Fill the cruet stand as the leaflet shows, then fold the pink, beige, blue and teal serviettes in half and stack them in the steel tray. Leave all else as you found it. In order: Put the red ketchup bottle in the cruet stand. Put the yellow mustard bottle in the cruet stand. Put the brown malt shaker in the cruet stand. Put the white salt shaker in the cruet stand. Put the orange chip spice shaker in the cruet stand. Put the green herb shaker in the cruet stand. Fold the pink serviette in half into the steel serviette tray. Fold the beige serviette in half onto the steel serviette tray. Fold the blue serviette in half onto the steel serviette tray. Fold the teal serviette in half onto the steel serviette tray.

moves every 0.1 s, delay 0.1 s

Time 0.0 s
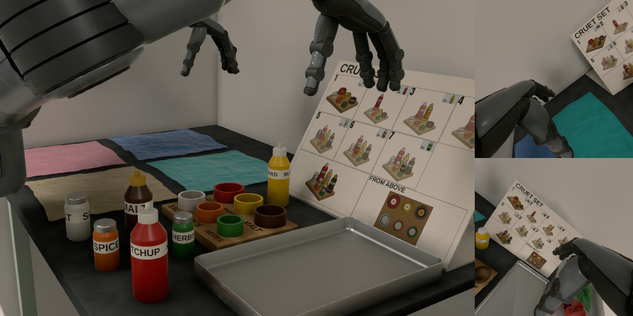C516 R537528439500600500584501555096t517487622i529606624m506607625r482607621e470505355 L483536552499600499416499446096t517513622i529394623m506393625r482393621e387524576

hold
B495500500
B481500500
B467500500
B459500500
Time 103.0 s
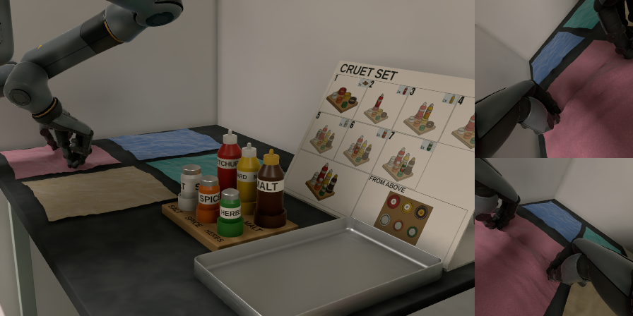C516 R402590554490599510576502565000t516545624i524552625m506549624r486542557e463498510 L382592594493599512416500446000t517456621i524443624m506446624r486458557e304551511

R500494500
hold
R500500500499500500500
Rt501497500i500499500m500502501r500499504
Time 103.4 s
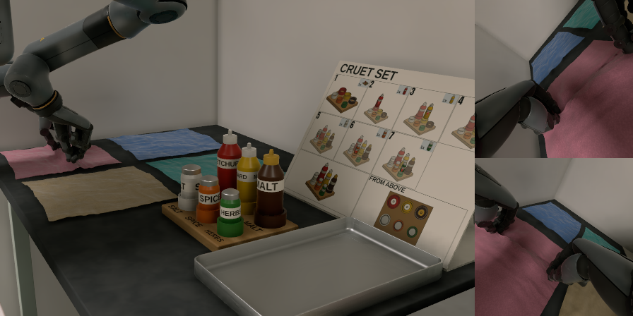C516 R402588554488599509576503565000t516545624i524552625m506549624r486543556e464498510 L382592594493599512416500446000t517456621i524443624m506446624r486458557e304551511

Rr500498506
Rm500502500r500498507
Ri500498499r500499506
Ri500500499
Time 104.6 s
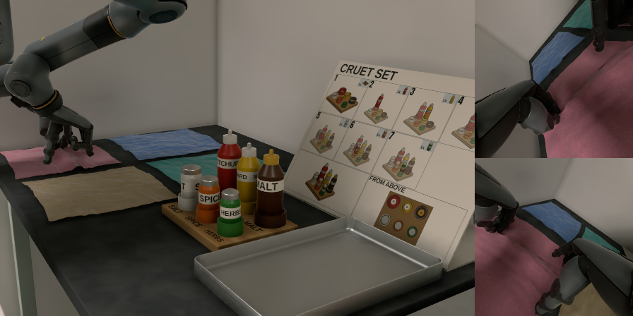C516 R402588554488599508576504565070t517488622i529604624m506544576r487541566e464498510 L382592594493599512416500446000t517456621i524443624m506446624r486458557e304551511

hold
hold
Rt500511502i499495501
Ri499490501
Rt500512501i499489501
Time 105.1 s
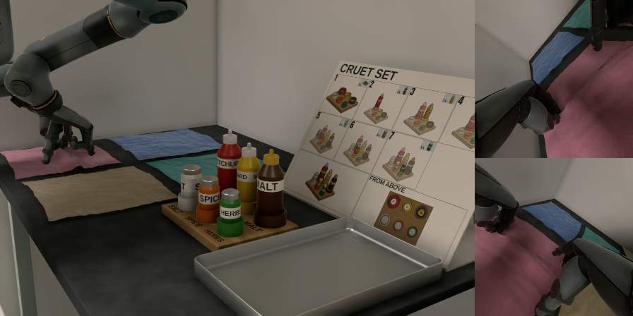C516 R402588554488599508576504565057t517497624i528597625m506544575r487541566e464498510 L382592594493599512416500446000t517456621i524443624m506446624r486458557e304551511

Rt500512500i499488500
Rt500511500i499488500
Rt500512500i499489500
Rt500506500i499489500
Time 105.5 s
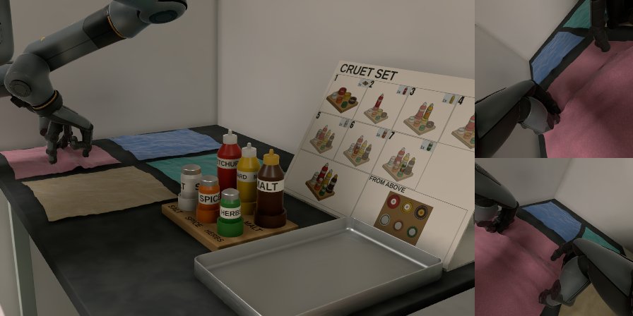C516 R402588554488599508576504565039t517509624i527584625m506544575r487541566e464498510 L382592594493599512416500446000t517456621i524443624m506446624r486458557e304551511

Rt500504500i500495500
Rt500502500i500495500
hold
Rt500502500
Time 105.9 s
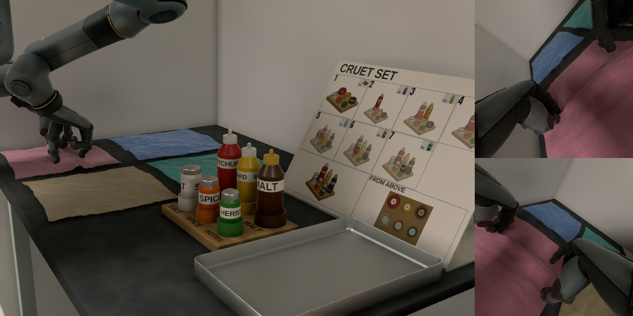C516 R402588554488599508576504565031t517513624i526577625m506544575r487541566e464498510 L382592594493599512416500446000t517456621i524443624m506446624r486458557e304551511

Rt500503500
Ri500495499
Rt500501500i500500499
Rt500501500i500501500
hold
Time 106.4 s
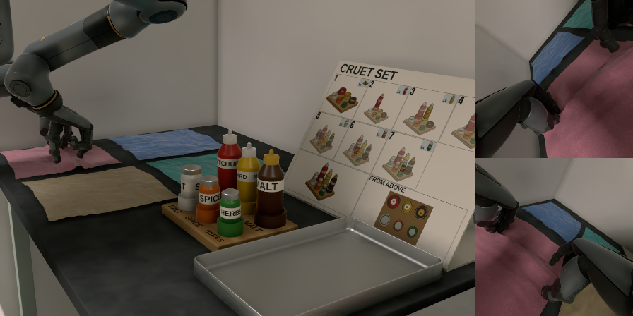C516 R402588554488599508576504565028t517515624i526575624m506544575r487541566e464498510 L382592594493599512416500446000t517456621i524443624m506446624r486458557e304551511

hold
R500502500 L499501499t502483492i499511496m500510495
R500504500 L498501499t501492497i500506498m500504497r500501503
R500505500 L497502499t500506501i500499500m500496500r500502508
R501506500 L498502499t499509502i500498500m500495500r500501507
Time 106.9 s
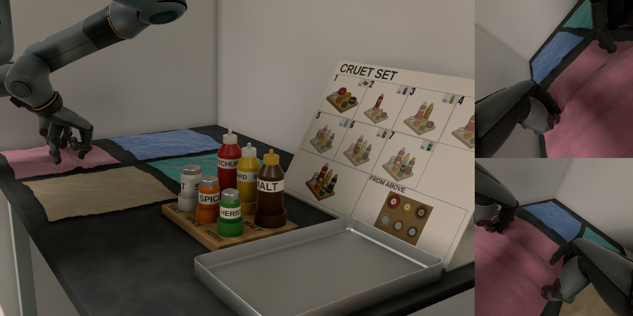C516 R402589554488599508576504565028t517516624i526576625m506544575r487541566e463498510 L382592594493599512416500446000t517456622i524443624m506445624r487458558e304551511

R501506500 L498501498t499515502i501493500m500490501r500500506
R501506500 L497501498t499508502i500495501m500496501r500500504
R501505500 L497501498t500508501i501490501m500493501
R500505499 L498501498t500502500i501493501m500498500
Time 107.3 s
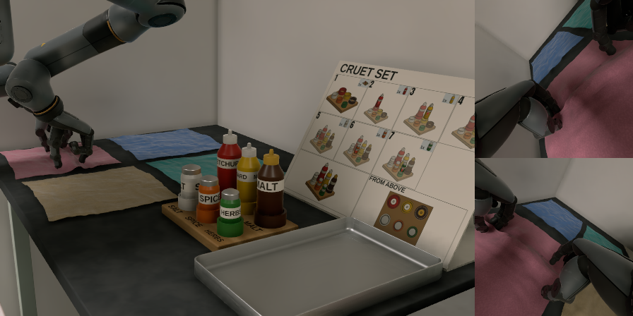C516 R403592554488599508576504565028t517516624i526576625m506544575r487541566e463500509 L380592593493599512416500446016t516469624i525438624m506437625r487459567e303550510

R500504500 L498502498t500506500i501489501m500494500
R501503500 L498501498i501490501
R501502500 Li501490501
Li501492500
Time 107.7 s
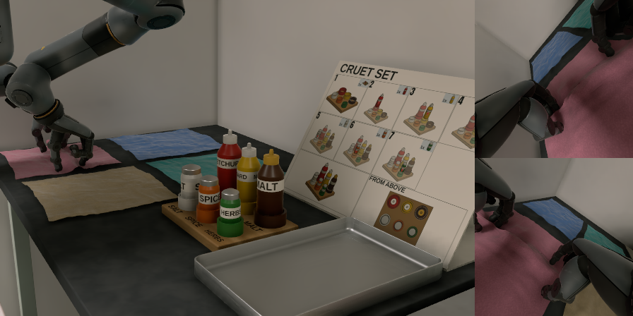C516 R402593554488599508576504565028t517516624i526576625m506544575r487541566e463500509 L379592592493599512416500446027t516475624i526431624m506432625r487459567e302550509

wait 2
Li500497501
Rt500502500i500498500 Li500498501
R500501499t500505499i500496499
R499502499t500510499i499490499m500500497r500500498 Li500499501
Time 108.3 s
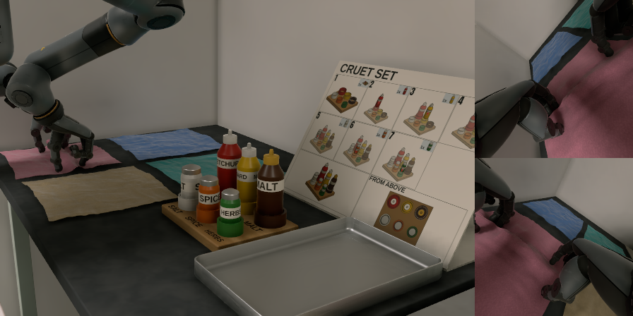C516 R403593554488599508576503565026t517518624i526576625m506544575r487541566e463500509 L379592592493599512416500446029t516475624i526429624m506431625r487459567e302550509

R498502498t501517497i499483497r500500497
R497501498t502524494i498475493m500500497 Li500499501
R497501498t501521494i498478493m500500497r500500497 Li500499501
R497500499t499490502i501509503m500500503r500500503
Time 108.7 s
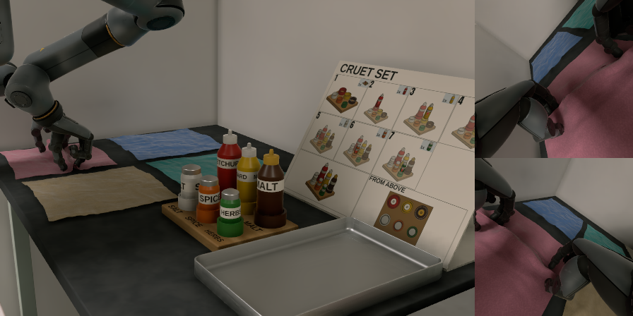C516 R402593553488599508576504565000t518539619i524554620m506544571r487541563e462501510 L380592592493599512416500446028t516475624i526430625m506431625r487459567e302550509

R498500499t499490504i501510505m500500503r500500503 Li500499501
R498500499t499494503i500505503m500499500r500501500 Li500499500
R498500499t499496502i500505502m500500502r500500501 Li500499500
R498501499t499499501i500504501 Lt501497500i500503500m500502500
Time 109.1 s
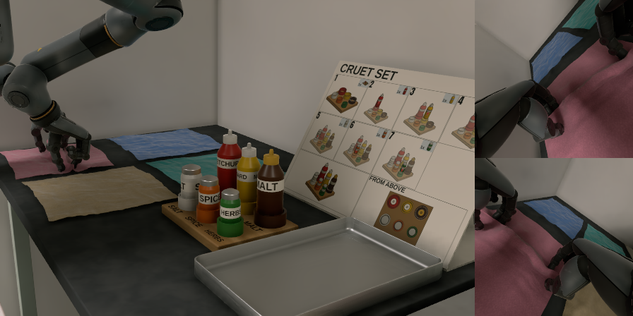C516 R401593553488599508576504565006t517530623i525562624m506544573r487541565e461501510 L380591592493599512416500446028t516475624i526430625m506431625r487459567e302550509

R498501498t499498501i500503501r500499502 L499502499t501495499i500505499m500502499r500500499
R498501498t500501500i500500501 L498502499t501490498i499507499m500504499r500500497
R497501498t500504499i500497499m500500499 L497502498t501484495i499511497m500507497
R497502498500500500500t501511497i499490497m500500497r500500498 L496502498t501486496m500507498r500500497
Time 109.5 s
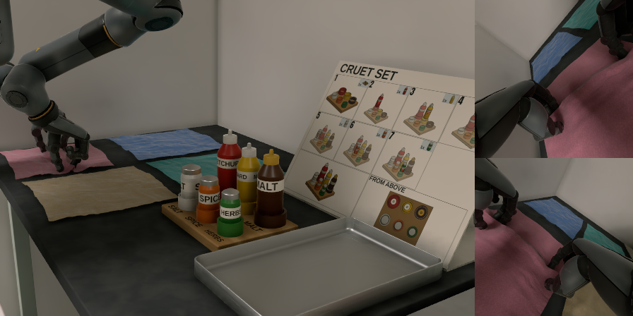C516 R400593552488599508576503565008t517530624i525565625m506544575r487540566e461501510 L379592592493599512416500446018t517468623i525434625m506434624r487459565e302550509

R497502498t502518494i499482493r500500497 L496502498t502485495i499510497m500508497r500500497
R498501498t502521492i498479491m500500497 L497500499t501491497r500500497
R498500498t502517493m500500497r500500497 L497500499t501491496i499507498m500506498r500500497
Ri499486494m500500497r500500497 L497500498t501492497m500504499r500500497
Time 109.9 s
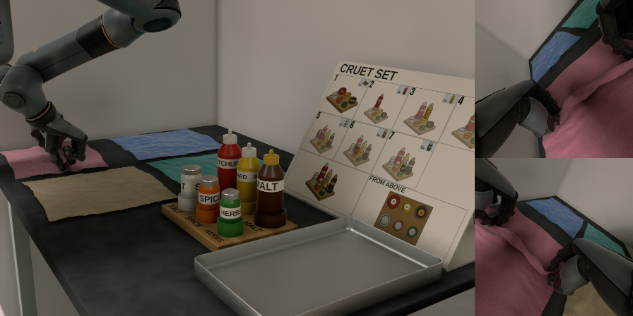C516 R399593551488599508576503565000t517541621i524554621m506544572r487540564e460501510 L378592591493599512416500446000t518456619i525441623m506442621r487459562e301550508

R498500498i499485493m500500497 L497500498i499508498m500504499
R498500498t503516493m500500497r500500497 L497500499t501490496i499509498m500505499r500499497
R498500498t503517493i499484493m500500497 L497500499t501489496
R498500498m500500497r500501497 L497501498t502488495i499510497m500506498
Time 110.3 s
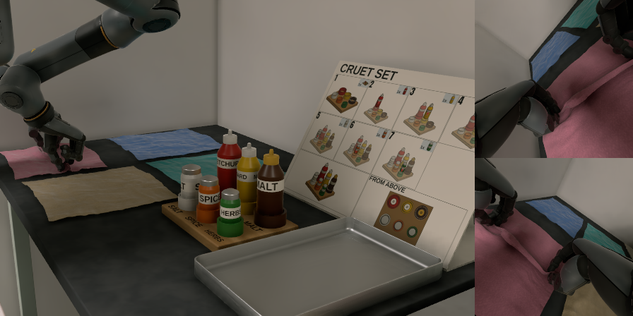C516 R399593551488599508576503565000t516542621i524554622m506544568r487540560e460502510 L377592591493599512416500446000t518456619i524442623m506444621r487459558e300550507

Rt503517493m500500497 Lt502486494i499511496m500507497r500499499
Rt504517493i499483492r500501498
Rt504517493m500501498r500501499 Lr500499499
Rt504517493r500501499
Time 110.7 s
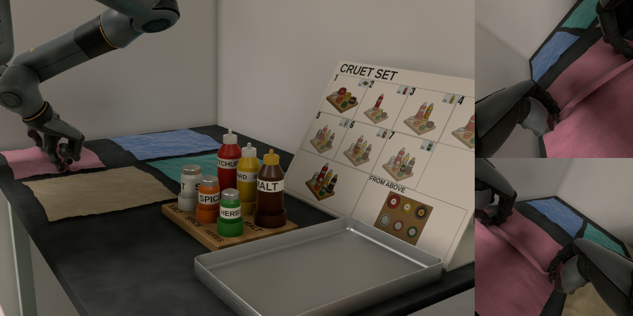C516 R398593550488599508576503565000t515543621i524554622m506545563r486542556e460502510 L376592590493599512416500446000t518455620i524443624m506445622r486457556e299549507

Ri498482491r500501499 Li499512496m500507497
Rt504518492
R500501500 Lt502486494
Lt502485494m500508497
hold
L499501500i499512495
R500499499 L500499500t502484493i499512495m500509496
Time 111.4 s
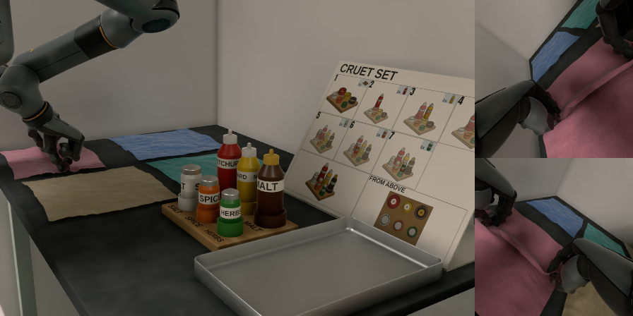C516 R398593550488599509576503565000t514544620i524553622m506545563r486543556e460502510 L376592590493599512416500446000t518454620i524446623m506446622r486457556e299549507

R500496499 L500497500
R500494500 L500494500i499511496
R500491500 L501492499t502487494
R500489499t506517493 L501489499i499513495
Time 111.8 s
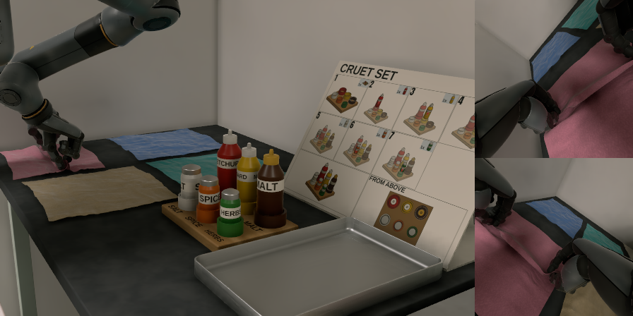C516 R398590550488599508576504565000t514544620i524553622m506545563r486543556e460500511 L376589590493599512416500446000t518451619i524444624m506450620r486457556e299549507

R501487499 L501487499
R501487499 L501487499t502487494e502501501
R501487499 L501487499
R500487499i499482491 L501487499
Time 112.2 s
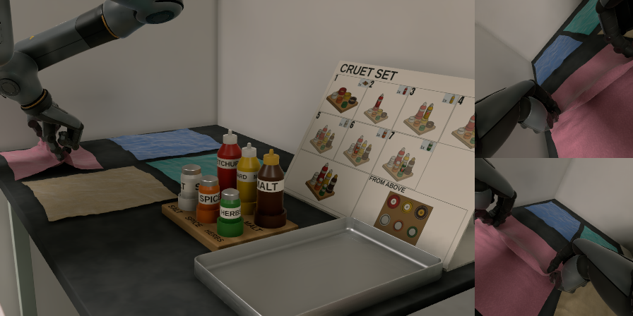C516 R398585550488599508576503565000t514544621i524553622m506545563r486543556e462497511 L377584589493599512416500446000t517451620i524444624m506451620r486457556e299549507

R500487500 L500487500m500504499
R500488500 L500489500
R501490499 L500490500m500504498
R500493499t506517492 L500492500t503486494i499514495
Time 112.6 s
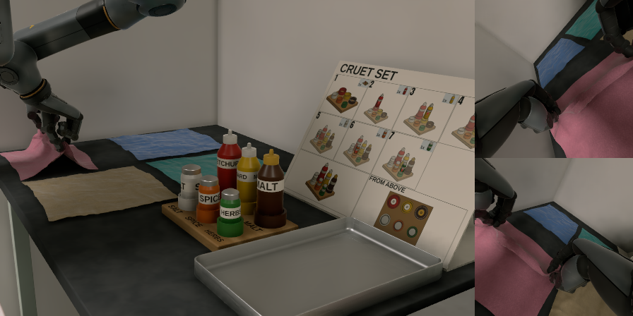C516 R399580549488599508576503565000t514544621i524553623m506545563r486543556e463494511 L377579589493599512416500446000t517451620i524444624m506451621r486457556e299549509

R500494500 L501494500
R500496500 L501496500m500504498
R500498500 L500498499t503486493i499515494
R500499500 L500499499m500505498
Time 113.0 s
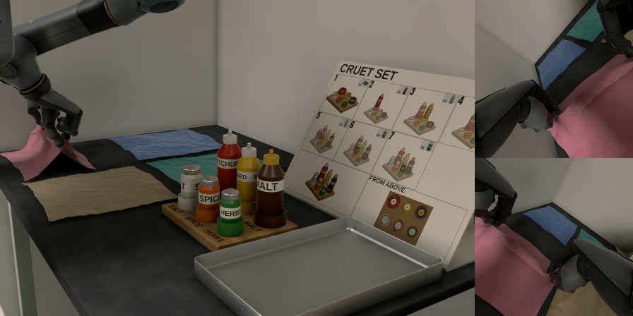C516 R398578549488599508576504565000t514544621i524553623m506545563r486543556e464493511 L377577589493599512416500446000t517451620i524444625m506451621r486457556e299549509

Lt503485493
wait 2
Lm500505497
R501499500 L500499500i499516494
R501497499 L500497500
R501495499 L501494499
